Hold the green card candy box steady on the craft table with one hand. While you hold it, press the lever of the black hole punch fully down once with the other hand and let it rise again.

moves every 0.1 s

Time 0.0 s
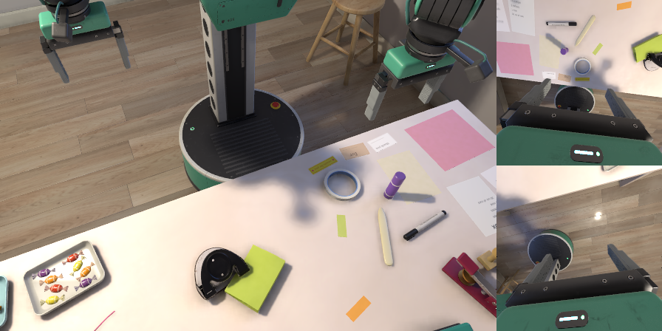C555 R424623394500600499407500463110e354576456 L569625372501600501407501463110e610581455

R500499502500500500460 L501499502500500500460
R498504501500500500460 L498502499499501500460
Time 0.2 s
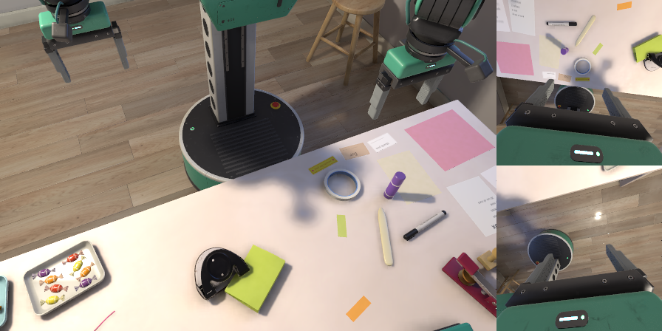C555 R423623395500600500407500463093e354576456 L569625372501600500407501463087e611581455

R494512501500499500460 L493506495498502500460
R489524500500498500460 L487511490496503501460
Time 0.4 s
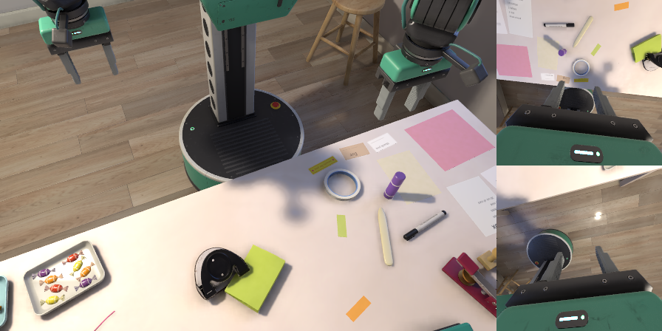C555 R422627394500600500407500462053e353579456 L567627370501600499406500465047e610582454

R485534499500498500460 L483515485494504501460
R485543496500498500460 L480519481493505500464
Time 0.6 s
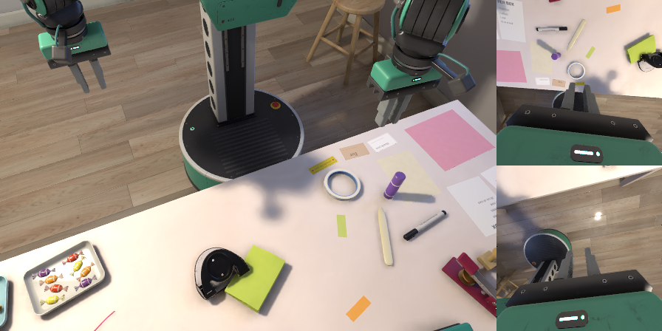C555 R419635393500600500408500461013e351586457 L563631366500600494405498468006e608584452

R487548492499498500477 L477522478492505500500
R494549487500497501500 L477523478491505500500
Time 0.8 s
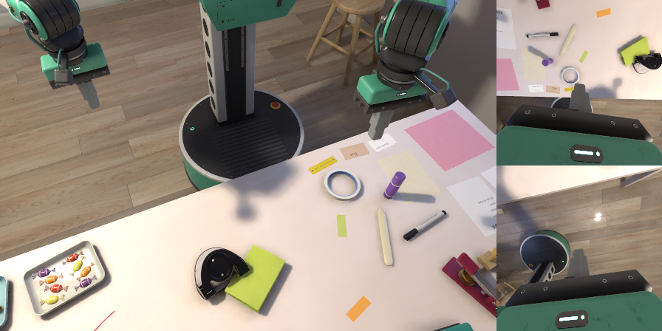C555 R416643392501600500408500460000e349590457 L559634362500600490404497471000e605586450

R505545481500496501500 L478522479491505500500
R509536480e503579467 L481519482493505500500
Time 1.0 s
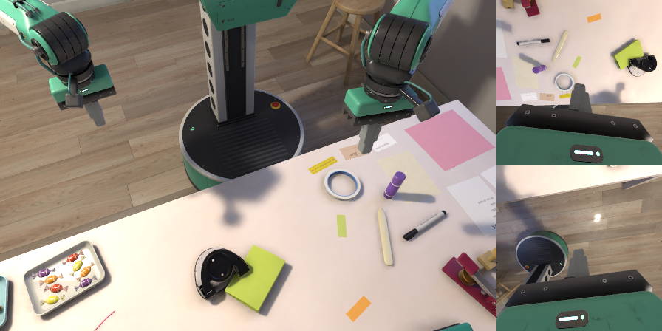C555 R418655386500600500410500457000e350599451 L553640357499598483403495476000e603589447

R508522485499499500500e509602472 L486513488495504501500
R507510491e516590477 L492507494497502500500
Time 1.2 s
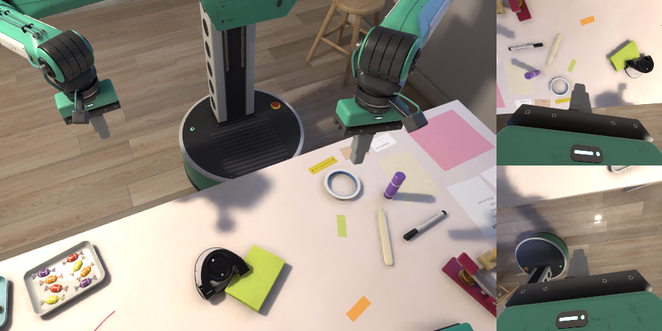C555 R419659383501600500410500456000e351620445 L551643354498598480402494479000e601591446

R509505494 L495504496497501500500
R510505493500499501500 L495505496497502500500
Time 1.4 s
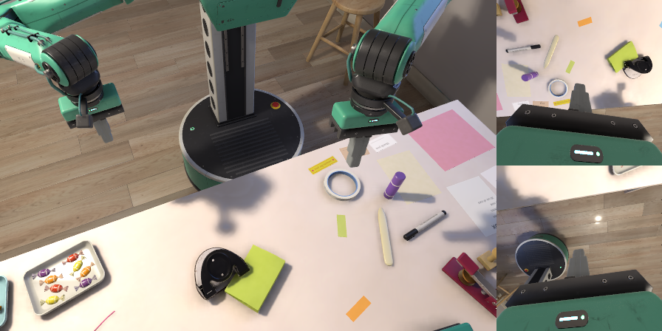C555 R421661381500600499410500456000e354632442 L549644353498598478402494480000e600592445

R510505491 L495505495
R509506491500499500500 L494506495498501500500
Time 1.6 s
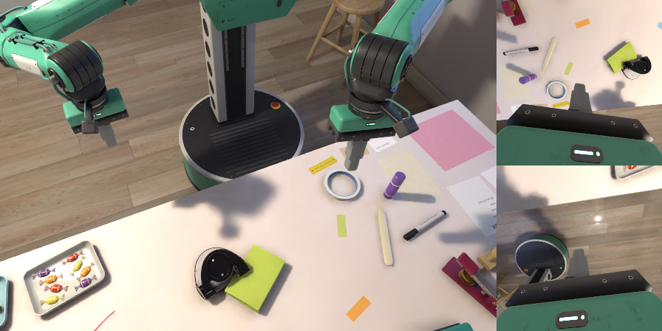C555 R423662379500600500410500456000e357637438 L548646351498597477402494481000e599593444

R509507491e510511488 L493507494497502500500
R519509483500498500500e517511478 L488512490495503500500
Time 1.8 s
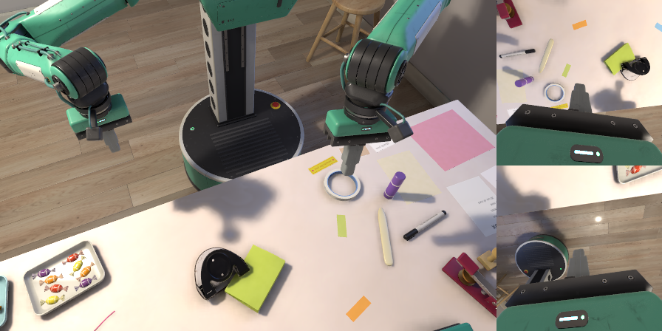C555 R425664376500600500411500455000e359639436 L546648350498597474402493483000e598594444

R531512471500497500500e528514466 L481519483493504499500
R539512463499497500500e535511460 L477524478492505499500
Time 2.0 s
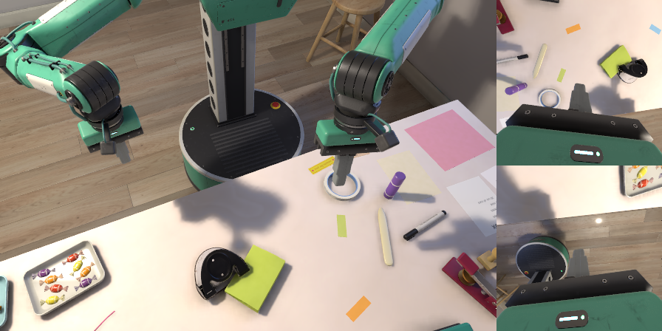C555 R433667369500600500412500453000e365642429 L542652345498595470401493486000e595596442

R541511462499497500500e535503461 L476525477491506499500
R542508463499497500500e536497462 L477524479491506499500
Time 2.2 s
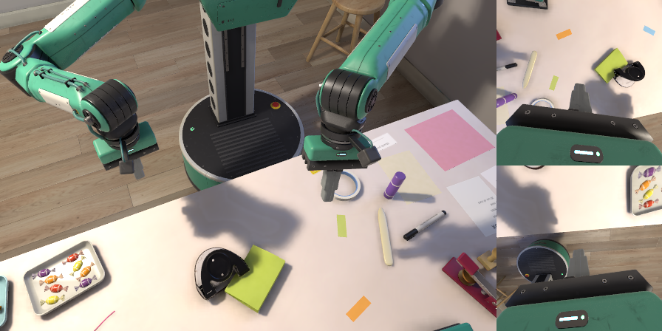C555 R442669361500600500413500451000e372643421 L536658340497593464401493491000e590600440

R541507464500497500500e536492464 L478525480491506499500
R540507463499497499500e540496466 L478525480491505499500
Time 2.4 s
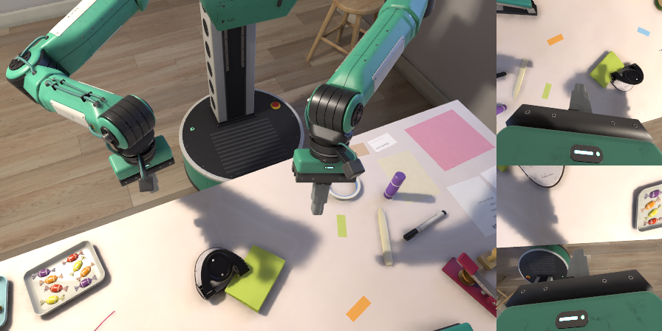C555 R450671353499600501414500449000e380641413 L531664336496591458400493496000e586604438

R540507462499497499500e545503468 L477527480491505498500
R541507462e549506471 L478528480491506498500
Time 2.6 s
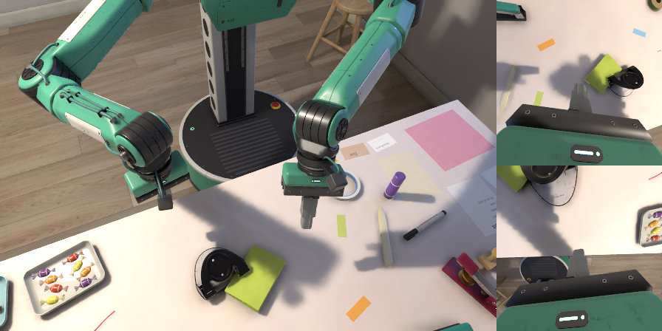C555 R459672345500600500415500447000e389641406 L526670331495588453400495500000e580608436

R540507462499498500500 L479528481490506498500
R537507464499497500500 L483526484491505498500
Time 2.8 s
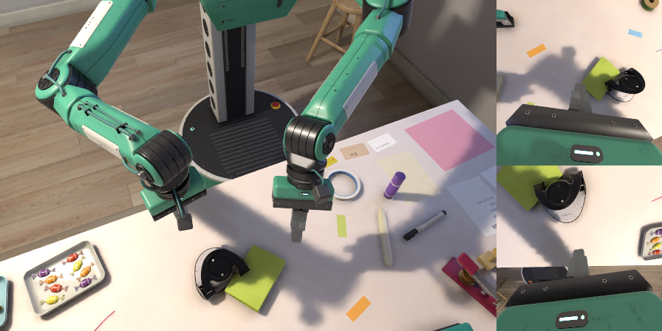C555 R467674336499600500416500446000e400642401 L522676327494585447400496505000e575613435

R534506468499497500500 L485525487492504498500
R529505472499498499500 L488522489493503498500
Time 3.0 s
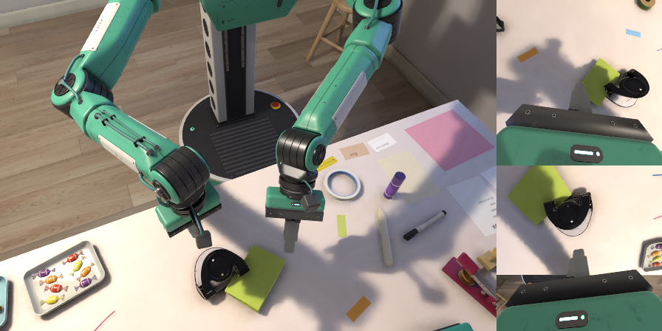C555 R474675330499600500417500444000e410641397 L519682323494582443400498508000e571617434

R524505477500498499500 L490520492494503499500
R518504483 L494515496496502499500
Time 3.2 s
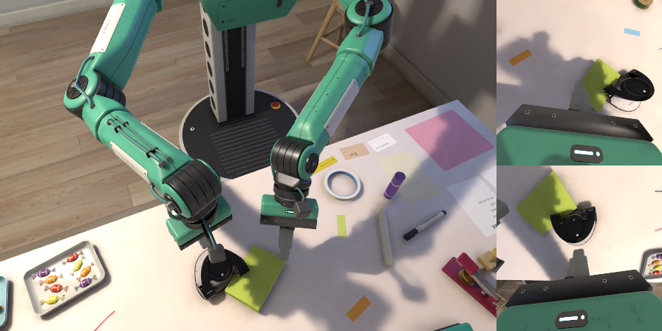C555 R478676326500600501418500443000e417640394 L517685322493580441400499510000e567621434

R512502489 L497510498497501499500
R507501495499500500500 L499505500
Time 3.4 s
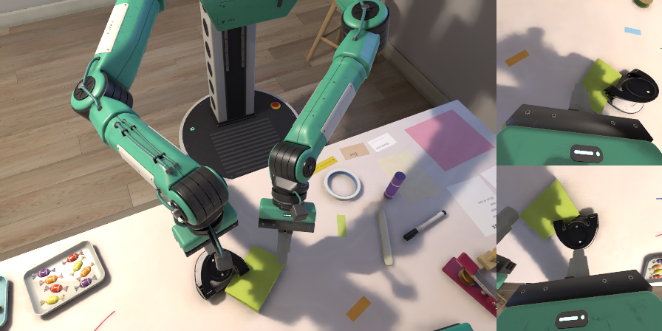C555 R481676322500600501418500442000e422640393 L516688321493579439401500511000e566622434

R502500499
hold
hold
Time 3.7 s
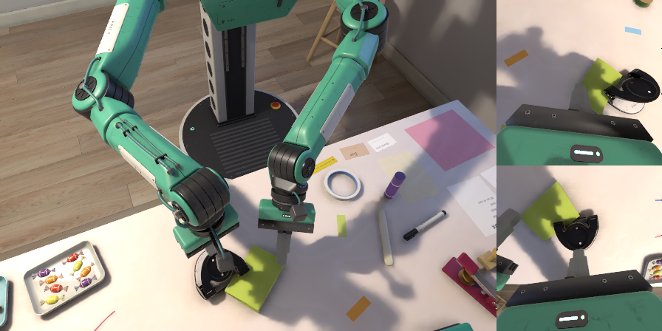C555 R481677322500600500418500442000e422640393 L516688321493579439401500511000e565623434

hold
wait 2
R501498502 L501497504
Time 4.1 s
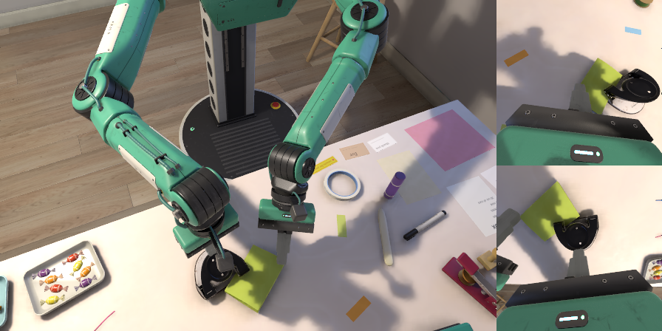C555 R482677322500600500418500442000e422640393 L516688321493579439401500511000e565623434

hold
R501498502
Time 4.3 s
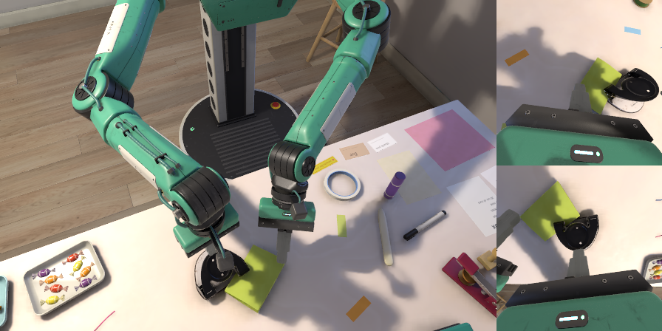C555 R482676322500600500418500442000e422640393 L516688321493579439401500511000e566622434

hold
hold
R501501500 L499502502
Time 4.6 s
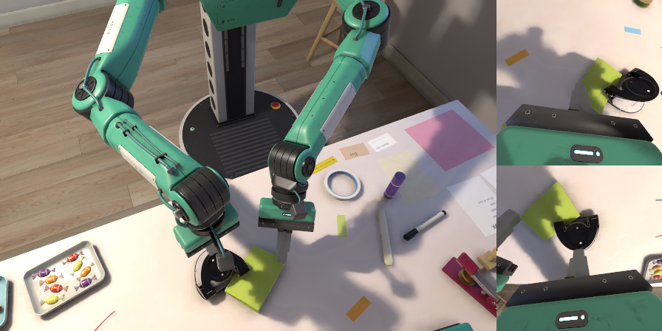C555 R482676322500600500418500442000e422640393 L516688321493579439401500511000e566622434

R502502499 L498507502
R502504499 L498510502
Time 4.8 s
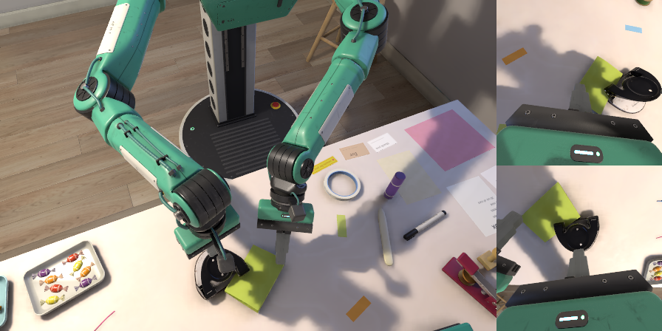C555 R482677322500600500418500442000e423640393 L516690321493579439401500511000e565623434

R502504500 L499511503
R501504501 L499510503
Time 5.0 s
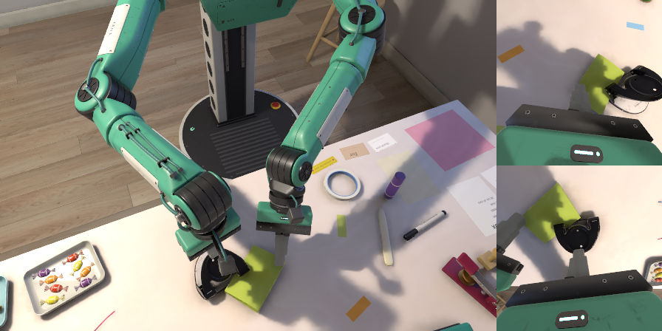C555 R482679322500600500418500442000e424640393 L515693322493579439401500511000e565625434

R500503501 L500509502
R500502501 L500506502
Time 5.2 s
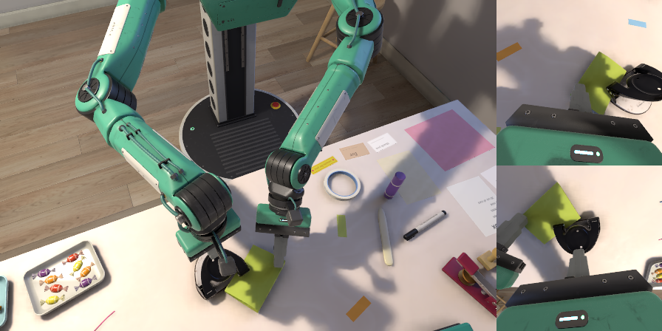C555 R482680321500600500418500442000e424641393 L515695321493579439401500511000e564626434

R500501501 L501504502
R501500501
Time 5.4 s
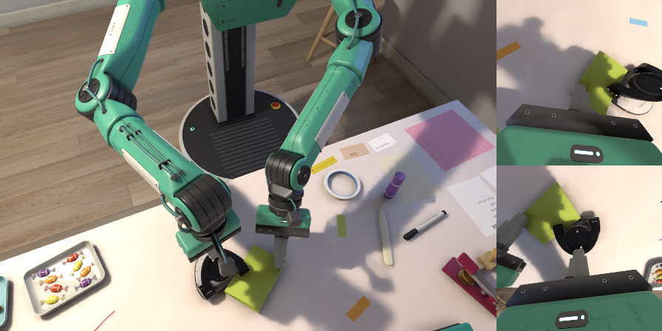C555 R482680321500600500418500442000e424641393 L515695321493579439401500511000e563627434

hold
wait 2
R500502502
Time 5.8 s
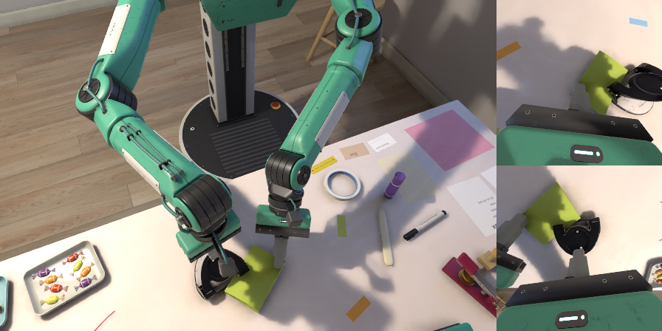C555 R482680321500600500418500442000e424641393 L515695321493579439401500511000e563627434

R500506502 L501500502
R498508504
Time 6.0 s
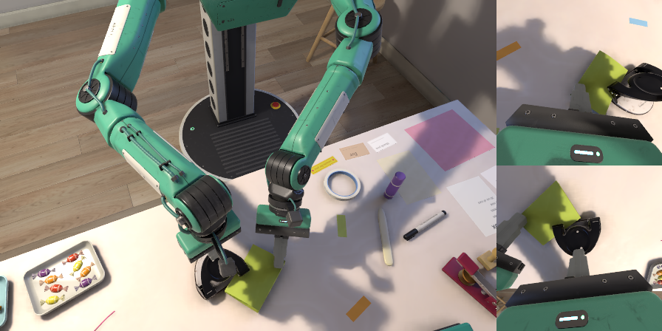C555 R482682322500600500418500442000e424642393 L515695321493579439401500511000e563627434

R496508507 L500501502
R495510508
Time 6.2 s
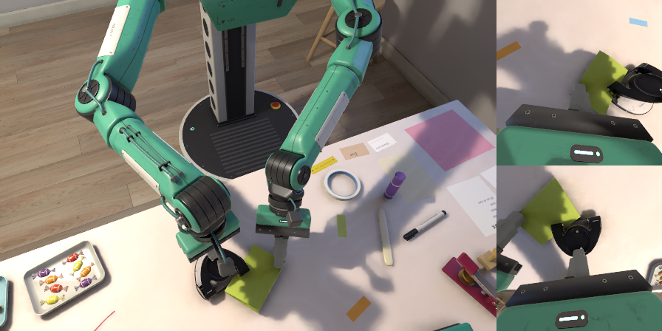C555 R482683323500600500418500442000e422643394 L515696321493579439401500511000e563627434

R496511508
R497510506
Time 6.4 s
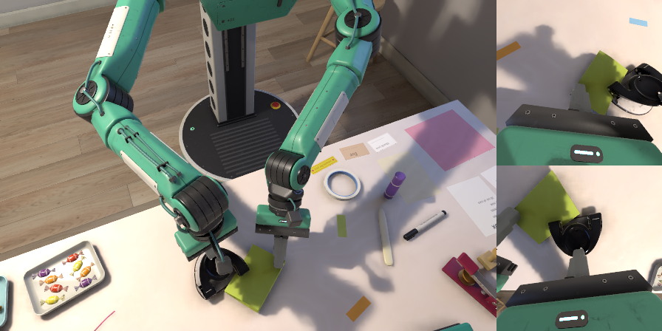C555 R481686324500600500418500442000e420645394 L515696321493579439401500511000e563627434

R498509505 L501501502
R498509504
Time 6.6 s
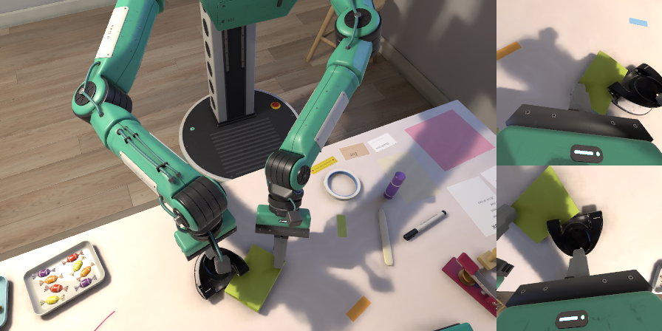C555 R480687325500600500418500442000e419645395 L515696322493579439401500511000e563627434

R498510504
R498511504 L500502502500500500500
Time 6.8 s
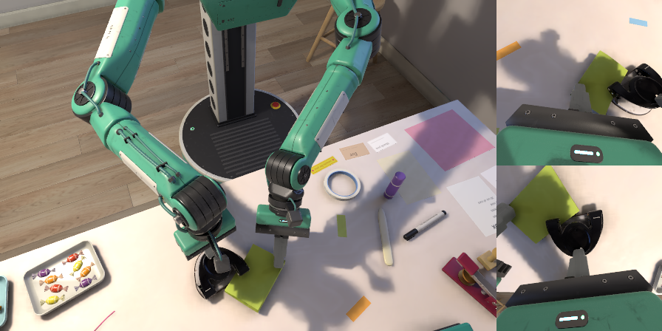C555 R480688325500600499418500442000e419646395 L515696322493579439401500511000e563627434

R498512503e499502501
R499513503
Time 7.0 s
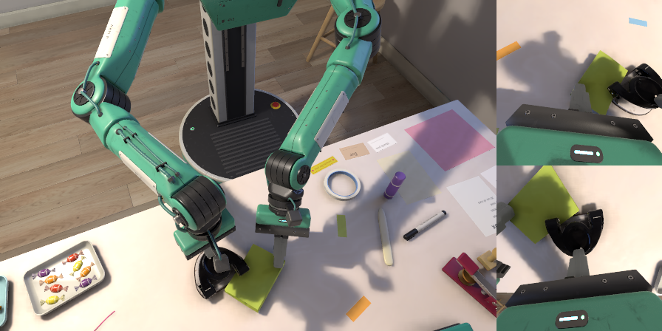C555 R480688325501600499418500443000e418646396 L515696322493578438401500511000e563628434

R499514503 L501502501
R500509502
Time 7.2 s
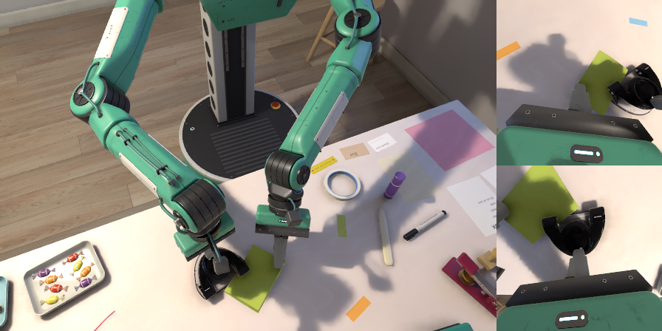C555 R479691326500600500418500443000e418647396 L515696322494578438401500511000e563628434

R500508502
R500510502
